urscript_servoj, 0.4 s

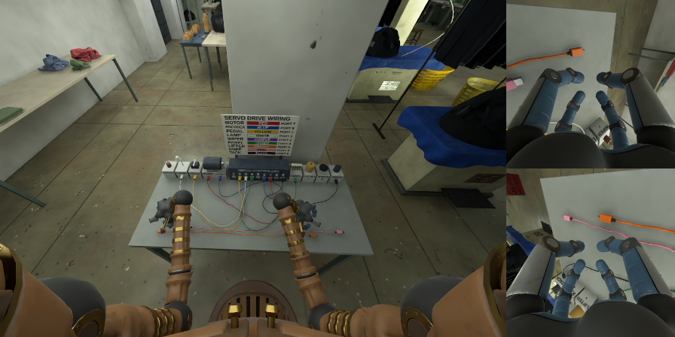R joints 6 -5 -21 107 -43 -106 -43, 490 -307 92, 3 -64 -77, 70 56 -44, 39, tips 0 -29 179, 29 0 179, 0 29 179, -29 0 179. L joints 4 -5 5 107 -38 -90 -62, 511 489 91, 6 64 -76, -67 59 45, 39, tips 0 29 179, 30 0 179, 0 -29 179, -29 0 179. Torso joints 533. Base. Head 0 50. Camera 111 1 973, 64 0 -77, 0 -100 0
servoj([0.1101, -0.0946, -0.3589, 1.8739, -0.7522, -1.8542, -0.7509]) # right
rq_move(204) # right
set_thumb([0.000, -0.029, 0.179]) # right
set_index([0.029, 0.000, 0.179]) # right
set_middle([0.000, 0.029, 0.179]) # right
set_ring([-0.029, 0.000, 0.179]) # right
servoj([0.0722, -0.0838, 0.0812, 1.8664, -0.6697, -1.5764, -1.0857]) # left
rq_move(204) # left
set_thumb([0.000, 0.029, 0.179]) # left
set_index([0.030, 0.000, 0.179]) # left
set_middle([0.000, -0.029, 0.179]) # left
set_ring([-0.029, 0.000, 0.179]) # left
set_torso([0.533])
set_base([0.000, 0.000, 0.0000])
set_head([-0.0007, 0.8719])

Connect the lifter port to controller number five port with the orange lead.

servoj([0.1183, -0.0820, -0.3539, 1.8547, -0.7464, -1.8936, -0.7289]) # right
set_thumb([0.000, -0.030, 0.179]) # right
set_middle([0.000, 0.030, 0.179]) # right
servoj([0.0803, -0.0649, 0.0876, 1.8447, -0.6752, -1.6154, -1.0681]) # left
set_thumb([0.000, 0.030, 0.179]) # left
set_index([0.030, -0.001, 0.179]) # left
set_base([0.000, 0.000, -0.0001])
